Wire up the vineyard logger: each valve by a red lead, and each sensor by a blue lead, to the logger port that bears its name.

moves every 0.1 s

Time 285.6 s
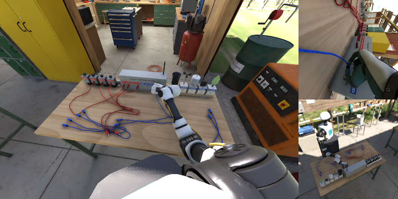C549 R515643401510567574401500513003t518534606i519558608m507545562r490543556l478542550e551624289 E478548

hold
R499497501499500500500
R498497503498501500500
R499497504
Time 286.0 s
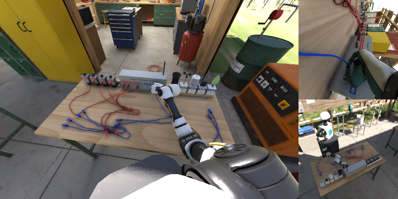C549 R515643402510568573401500513003t518534606i519558608m507545562r490543556l478542550e550623290 E478548

R499499504
R500498504
R501497504
hold
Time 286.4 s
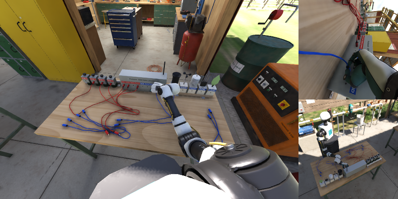C549 R515643404510568572401500513003t518534606i519558608m507545562r490543556l478542550e550623292 E478548

hold
Rt501509496i501491495m500500501
Rt501510495i501489494
R500499500t501512494i501488493
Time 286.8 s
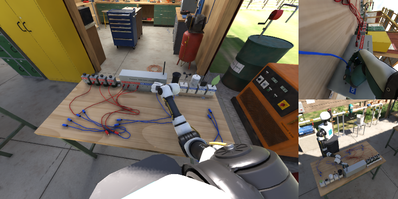C549 R515643404510568572401500513003t518534606i519558608m507545563r490543556l478542550e550623292 E478548

R500499502t502518489i503482488l500500501
R501499504t503523485i505478484
R502498506
R503498508500500500500t502525484i505477483
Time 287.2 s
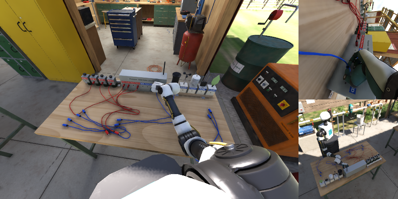C549 R516643405510568572401500513003t519534606i519558608m507545563r490543556l478542551e550622293 E478548

R503499508
R503498509
R503499511
R504499513
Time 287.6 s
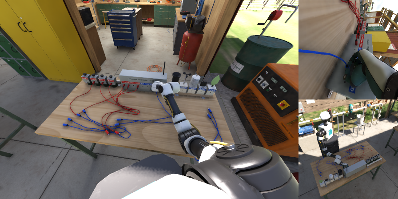C549 R516643408509568572401500513002t518535606i519558607m507545563r490543556l478542551e550621296 E478548

R503500511
R503502508
hold
Ri505478486
hold
R503503504
